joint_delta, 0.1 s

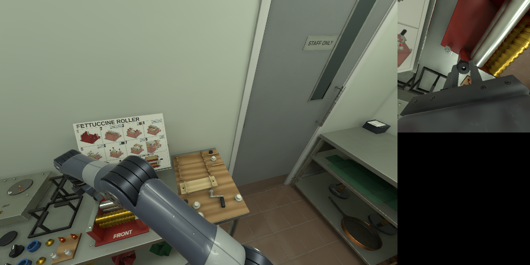R joints -49 62 38 0 79 92, 473 484 143, 0 0 -100, -68 -73 0, 27. Torso joints 568. Base. Camera 26 135 748, 78 -20 -59, -25 -97 0

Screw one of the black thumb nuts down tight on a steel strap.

R501500500500501669489 B500500500
